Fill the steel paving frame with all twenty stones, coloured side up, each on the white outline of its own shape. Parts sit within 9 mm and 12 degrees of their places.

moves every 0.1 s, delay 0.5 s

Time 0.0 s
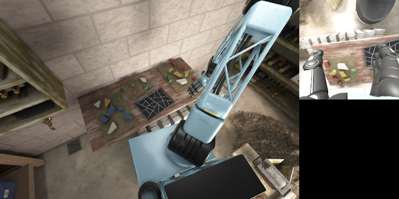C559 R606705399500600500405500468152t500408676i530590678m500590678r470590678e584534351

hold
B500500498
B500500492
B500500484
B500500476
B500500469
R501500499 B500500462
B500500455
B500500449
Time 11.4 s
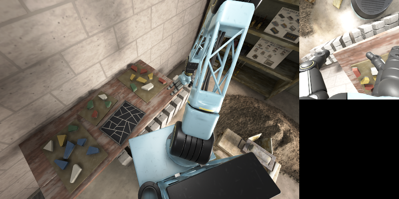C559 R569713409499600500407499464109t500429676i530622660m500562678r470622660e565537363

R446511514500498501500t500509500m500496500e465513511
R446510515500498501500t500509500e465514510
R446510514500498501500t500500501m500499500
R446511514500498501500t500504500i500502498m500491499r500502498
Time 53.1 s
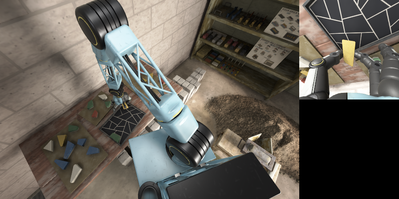C559 R446730379498599513408503461027t500472675i530595676m500523678r470597676e469551348

R488506455489474483500e462534492
R489509458491475483500
R491511465494480485500
R494510474496485488500
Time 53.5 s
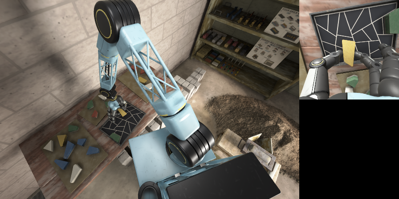C559 R441730359515598489433502426027t500472675i530595676m500523678r470597676e474556358

R497508484498491493500
R498506492499496497500
hold
hold
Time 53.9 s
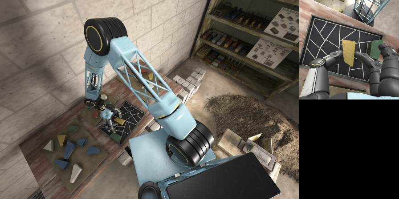C559 R437732340544589485467500406027t500472675i530595676m500523678r470597676e460569355

R500499500500500500500
hold
hold
Ri500502499r500502498
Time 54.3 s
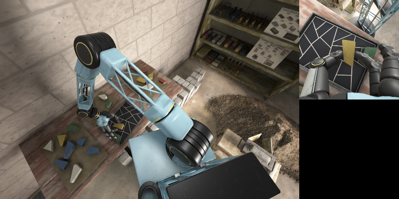C559 R436736333556582490482500402027t500472675i530595676m500523678r470597676e451578350

Ri500510495r500510495
hold
Ri500509495r500509494
Ri500509494r500509494
